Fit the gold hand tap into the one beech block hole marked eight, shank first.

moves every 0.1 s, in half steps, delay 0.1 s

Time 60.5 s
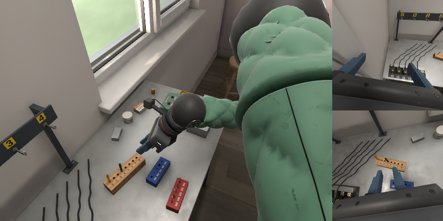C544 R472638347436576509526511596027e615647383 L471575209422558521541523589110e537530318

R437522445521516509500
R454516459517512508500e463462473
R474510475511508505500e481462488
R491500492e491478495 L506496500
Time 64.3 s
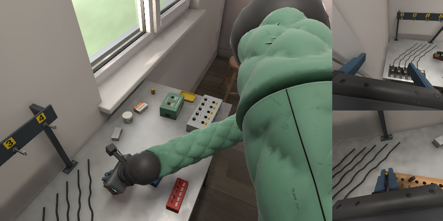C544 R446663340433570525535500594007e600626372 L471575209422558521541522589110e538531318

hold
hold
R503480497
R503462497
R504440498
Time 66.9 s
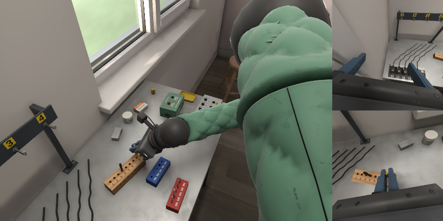C544 R466656364433570525535500594007e622624390 L471575209422558521541522589110e537530318

hold
R504498498
hold
hold
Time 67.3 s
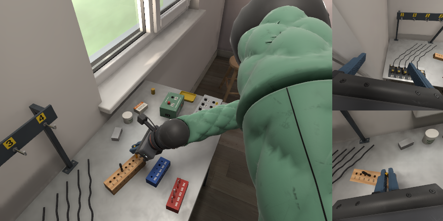C544 R466657364433570525535500594007e623624390 L471575209422558521541522589110e537530318

R501510499
R501524499
R501526499
R504516498
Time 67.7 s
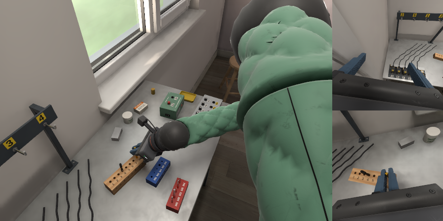C544 R466661364433570525535500594007e622627390 L471575209422558521541522589110e538530318

R504506498
hold
hold
hold
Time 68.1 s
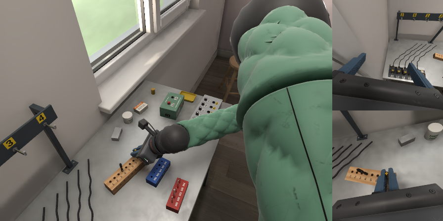C544 R466663364433570525535500594007e623628390 L471575209422558521541522589110e538530318

R501496499500500500520
hold
hold
hold
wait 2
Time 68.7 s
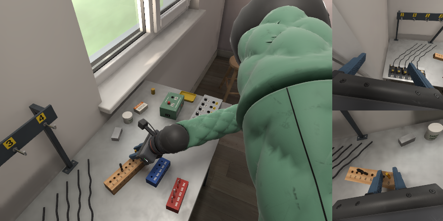C544 R466663364433570525535500594027e622628390 L471575209422558521541522589110e537530318

R508490497
R517480494
R532460489500500500508
R549434481
R562414476500500500517
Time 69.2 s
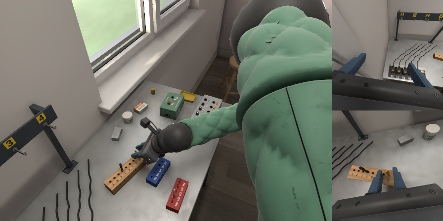C544 R471657363433570525535500594034e627623393 L471575209422558521541522589110e538530318

R565408476
R551426482e527462512
R525464491e510482504 L501498499
Re500500500
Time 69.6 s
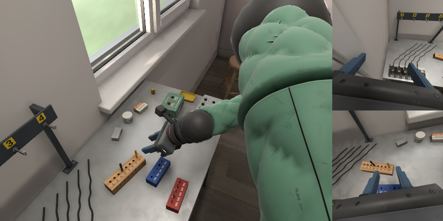C544 R482641358433570525535500594044e633615396 L471575209422558521541522589110e537530318

hold
R501496499
hold
hold
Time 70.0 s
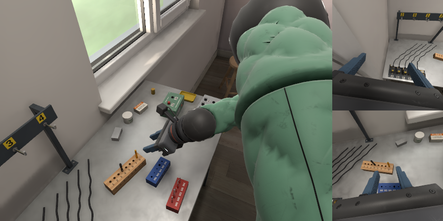C544 R482641358433570525535500594044e633615396 L471575209422558521541523589110e537530318

hold
hold
hold
hold
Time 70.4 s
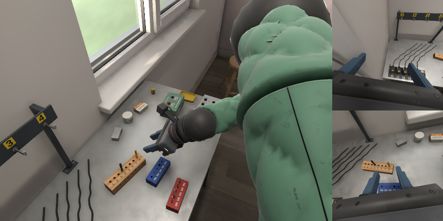C544 R482641358433570525535500594044e633615396 L471575209422558521541522589110e537530318

hold
hold
hold
hold
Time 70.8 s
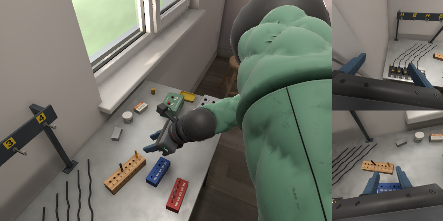C544 R482641358433570525535500594044e633615396 L471575209422558521541522589110e537530318

hold
hold
hold
hold
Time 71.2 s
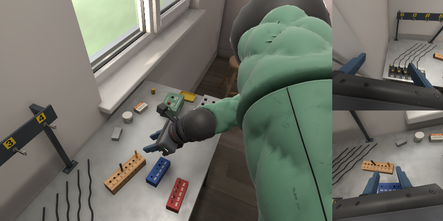C544 R482641358433570525535500594044e633615396 L471575209422558521541522589110e537530318

done
